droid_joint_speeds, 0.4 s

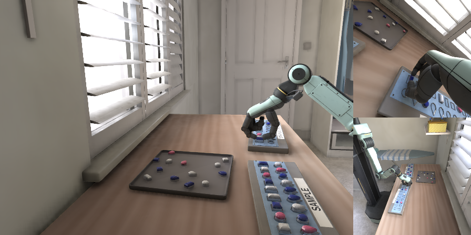R joints 23 4 124 13 -93 -17, 537 -122 36, 0 0 -100, 100 -2 0, 8, tips 22 35 130, 24 73 131, 8 53 80, -13 50 71. Torso joints 533. Base. Camera 534 831 333, 31 -93 -22, -95 -31 -3

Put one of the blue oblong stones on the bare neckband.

[0.00, 0.00, 0.00, 0.00, -0.01, 0.00, 0.90, -0.001, -0.010, 0.002, 0.000, 0.011, 0.003, 0.000, 0.000, 0.000, 0.000, 0.000, 0.000, 0.000, 0.000, 0.000, 0.000]
